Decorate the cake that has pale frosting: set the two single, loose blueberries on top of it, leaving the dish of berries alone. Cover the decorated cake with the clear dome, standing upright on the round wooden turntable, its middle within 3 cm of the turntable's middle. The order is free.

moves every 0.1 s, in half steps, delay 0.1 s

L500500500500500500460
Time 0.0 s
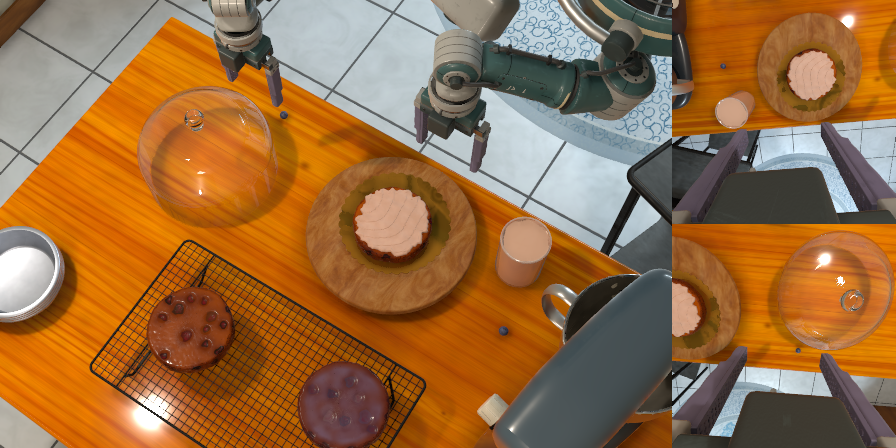C565 R450815458500600499418500557080e459761513 L526798416500600500418500557080e578757417

L504510494498498500460
L511528481498494500460e522500493
L520550465494484500500e534502490
L526566453488472501460e541506488
L529572448484464501468
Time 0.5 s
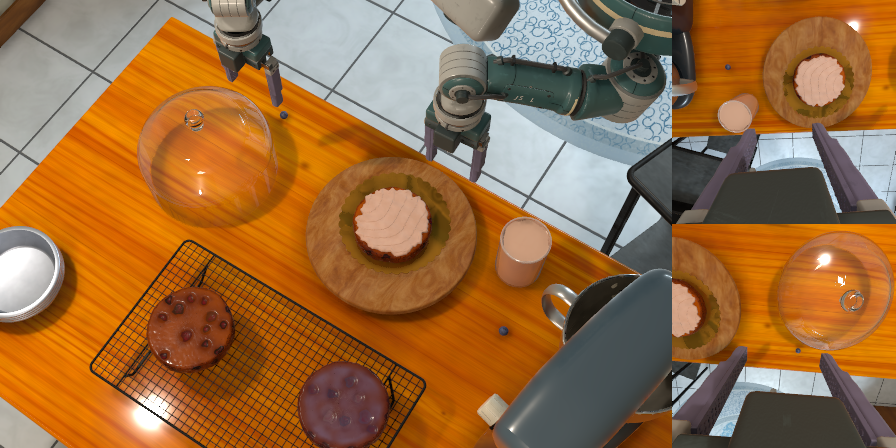C565 R451815458500600500418500557080e459761513 L529807411500600496413502548053e583758416

L527566448482462503500
L528566452482462503500
L526560455482460503500
L526560455482460501500
L526558455482460501500
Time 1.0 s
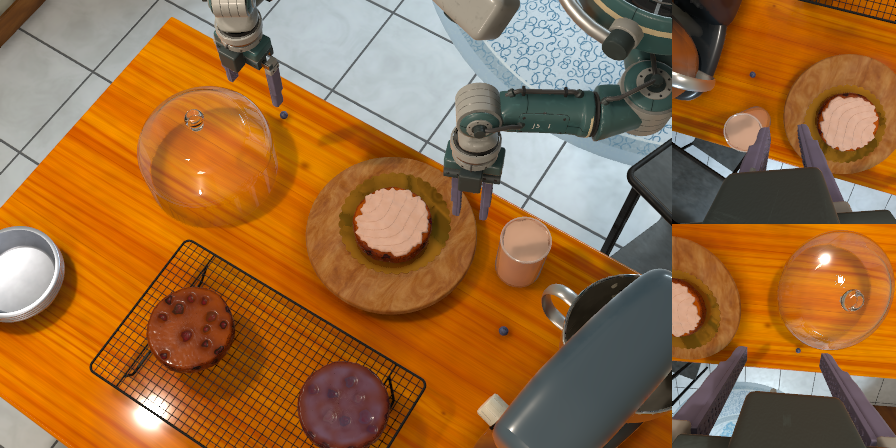C565 R450815458500600500418500557080e459760513 L535821400502599483402505521030e589763415

L526558455482460501500
L526558457482460503500
L526560457482462503500
L528560454482462501500
L528564454482462501500
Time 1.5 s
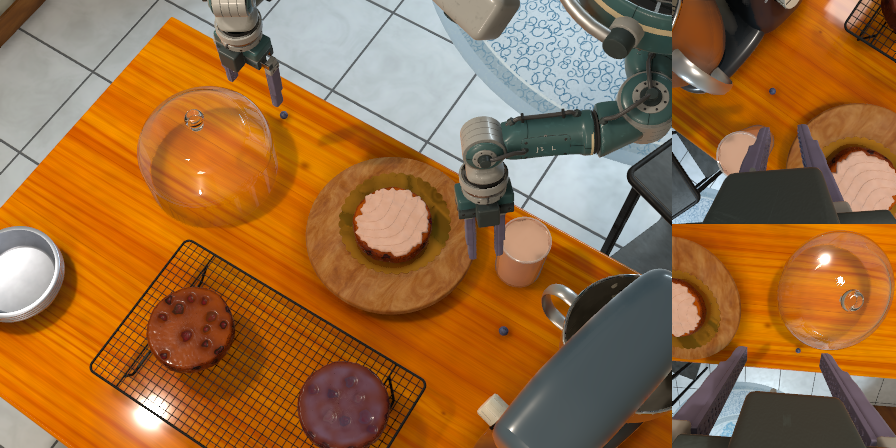C565 R450815458500600500418500557080e459760513 L542837388510595470401505484030e591772416

L530570452482460501500
L531578450484464503500
L531584448486472501500
L526578457490482501500
L517564471
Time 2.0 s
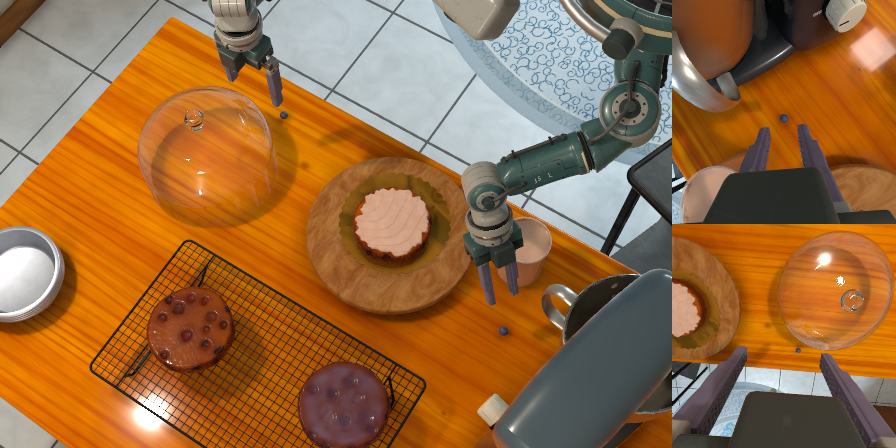C565 R450815458500600500418500557080e459760513 L549855377519591463409501458030e586781419

L509540483
hold
hold
hold
Re500504500 Le504498496
R500506500 L500506500
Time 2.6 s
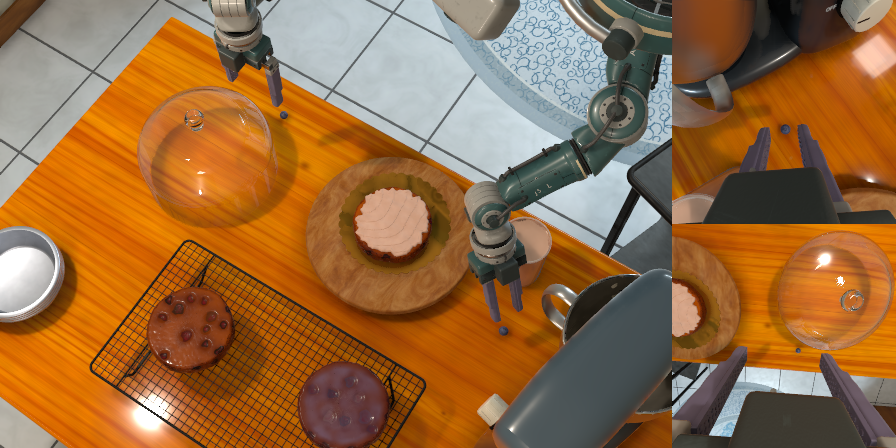C565 R450815458500600500418500557080e459760513 L551860375518591462410500457030e585784421

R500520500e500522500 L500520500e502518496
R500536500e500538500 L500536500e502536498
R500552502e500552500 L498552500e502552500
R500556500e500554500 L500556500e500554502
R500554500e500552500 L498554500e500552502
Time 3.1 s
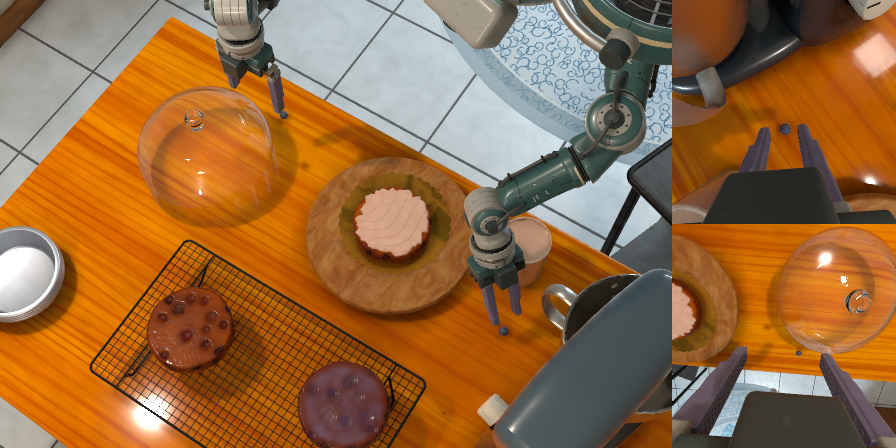C565 R450822458500600500418500557080e459769513 L551868375518591462410500457030e585792420

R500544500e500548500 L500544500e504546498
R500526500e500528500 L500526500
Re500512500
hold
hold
